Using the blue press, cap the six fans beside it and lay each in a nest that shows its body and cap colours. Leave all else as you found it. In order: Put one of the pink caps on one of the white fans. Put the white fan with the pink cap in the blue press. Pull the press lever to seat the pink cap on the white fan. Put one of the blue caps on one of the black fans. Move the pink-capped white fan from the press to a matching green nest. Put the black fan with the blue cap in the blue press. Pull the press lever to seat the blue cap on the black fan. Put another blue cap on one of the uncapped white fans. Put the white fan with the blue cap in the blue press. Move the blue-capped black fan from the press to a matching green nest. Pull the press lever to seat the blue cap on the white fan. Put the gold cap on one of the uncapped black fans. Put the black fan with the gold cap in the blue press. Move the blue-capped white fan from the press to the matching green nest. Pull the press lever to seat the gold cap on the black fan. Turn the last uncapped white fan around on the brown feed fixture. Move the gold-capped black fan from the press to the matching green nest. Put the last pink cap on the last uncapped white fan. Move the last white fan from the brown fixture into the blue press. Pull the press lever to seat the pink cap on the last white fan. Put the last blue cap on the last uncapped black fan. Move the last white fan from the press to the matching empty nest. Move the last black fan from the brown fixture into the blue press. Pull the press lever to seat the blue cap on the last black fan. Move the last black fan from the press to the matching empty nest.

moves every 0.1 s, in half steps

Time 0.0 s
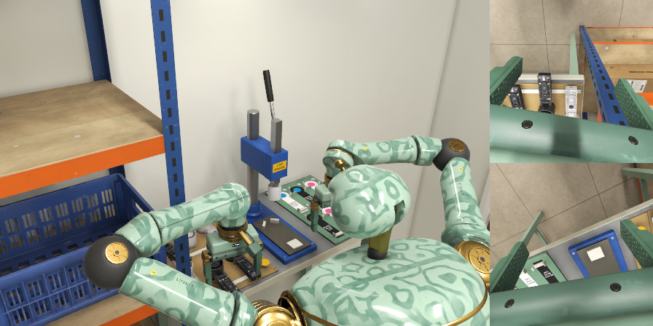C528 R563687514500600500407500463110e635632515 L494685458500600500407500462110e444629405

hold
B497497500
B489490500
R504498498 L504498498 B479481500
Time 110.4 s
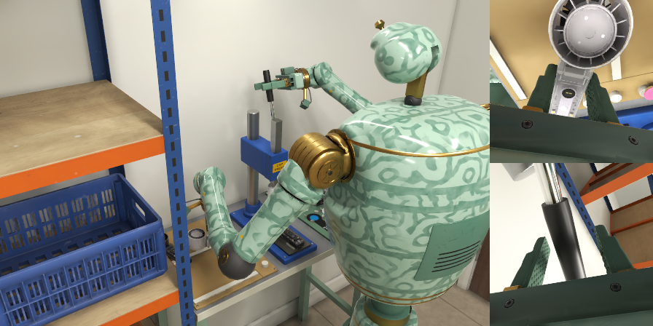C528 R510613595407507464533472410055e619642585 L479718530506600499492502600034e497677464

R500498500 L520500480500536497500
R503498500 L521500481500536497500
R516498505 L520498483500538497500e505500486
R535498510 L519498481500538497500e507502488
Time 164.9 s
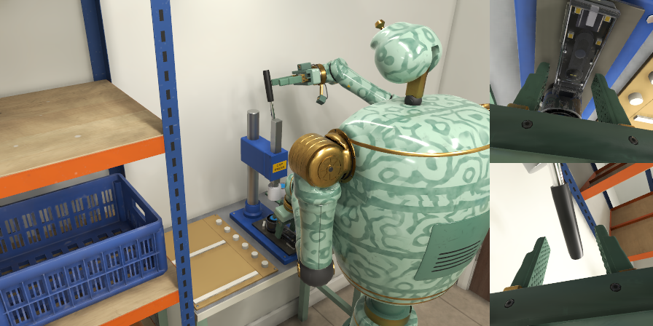C528 R524611600407507465532472409055e637636593 L534726554485597521419500442053e547691474

L488430472500500500540e498500499
L465442452500500500525e489500482
L443466436e485500459
L432480428e482500447
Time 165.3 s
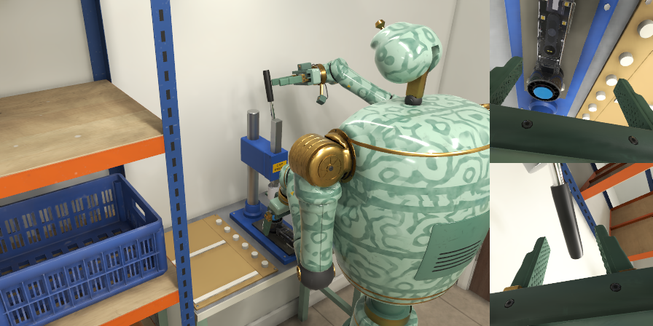C528 R524611600407507465532472410055e636636593 L527714546486597522419501442109e545691469

L431484425499500502500e479496445
L431486425
L431486425499502502500e463490438
L433486429e456486438
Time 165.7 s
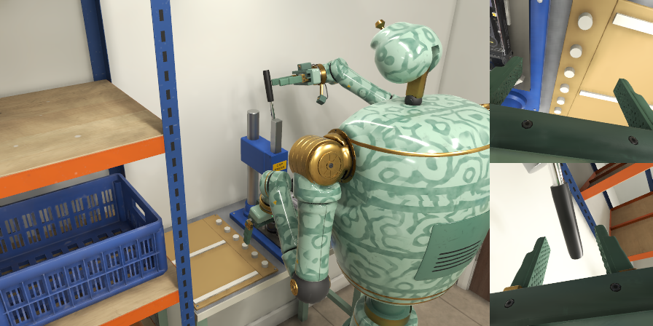C528 R525611600407507465532472410055e637636593 L513711530485597521418500442109e540690457

L438486435e463484443
L455488450
L472492467
L486498485
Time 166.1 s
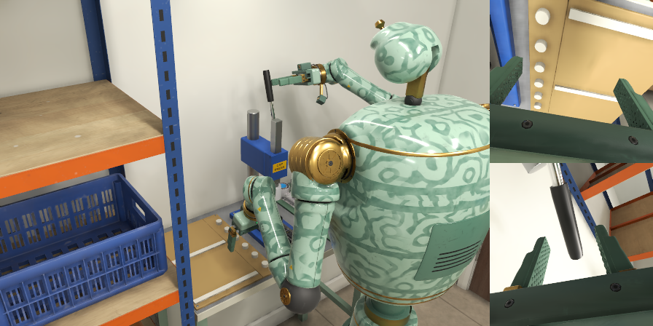C528 R524611600407507465532472409055e636636593 L502708519485597522418500443109e534687447

L494500495
L498500499
hold
hold
hold
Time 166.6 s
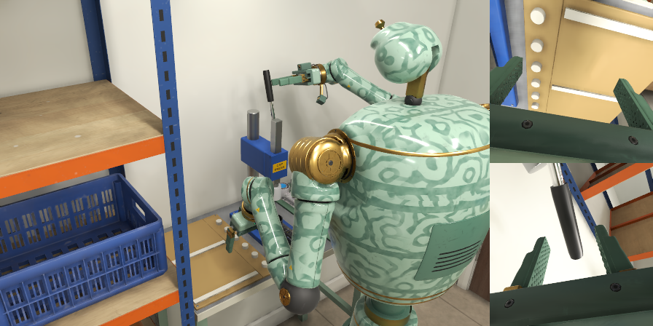C528 R524611600407507465532472409055e636636593 L502708518485597521418500442109e533686447

R488500493
R472502487
R453504480
R441504476
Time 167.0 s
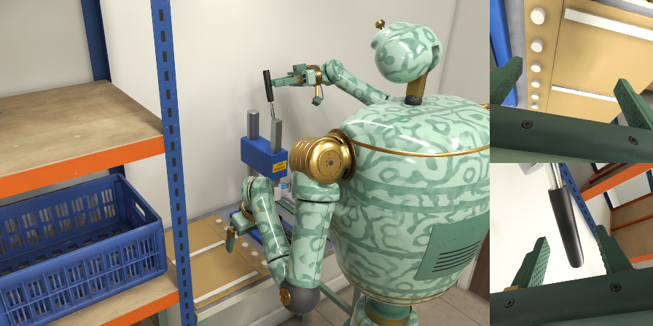C528 R519612598407507465532472410055e632636592 L502708518485597521418500442109e533686447

R447502478
R463502486
R485500494
hold
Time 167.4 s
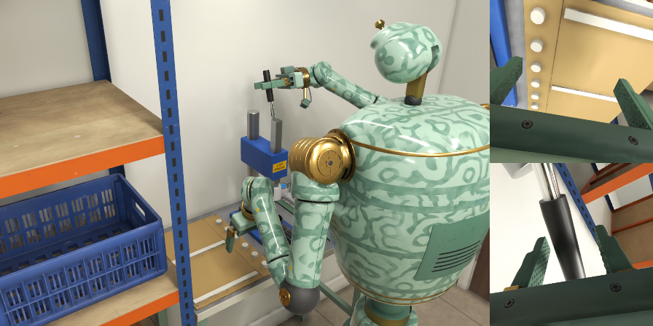C528 R510612595407508465532472410055e625635590 L502708518485597521418500442109e533686447

hold
R500500500500500500465
hold
hold
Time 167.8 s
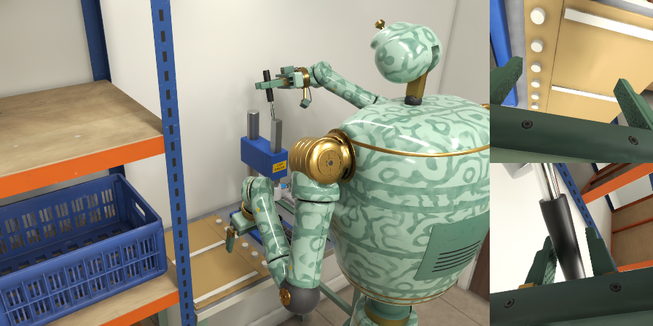C528 R510612595407508465532472409020e625635590 L502708518485597521418500442109e533686447

R501498498
R502498497502500501497
hold
R502498497502500501508
